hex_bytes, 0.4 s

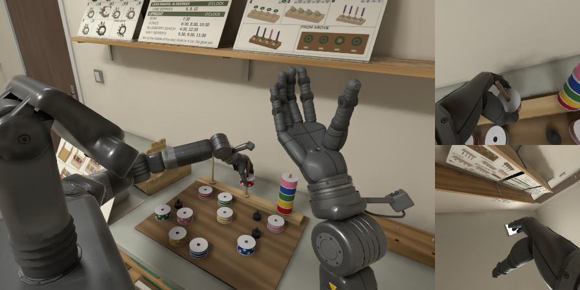R 147 72 363, -10 -99 2, -27 5 96, 96, tips 15 -12 123, 21 106 124, 4 106 125, -13 107 122, -28 104 102. L 137 574 888, 34 93 -12, -36 1 -93, 53, tips 15 -10 124, 24 -77 125, 6 -78 125, -10 -43 56, -22 -42 51. Base. Camera 692, 1 43 90, 100 -2 0

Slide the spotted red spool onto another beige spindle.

80080080080080080000080080080080080080080080080080080080080080080072480BA328008008009C77FF7E87FC80780D7FE7FD80D7F3800800800800800800800800800
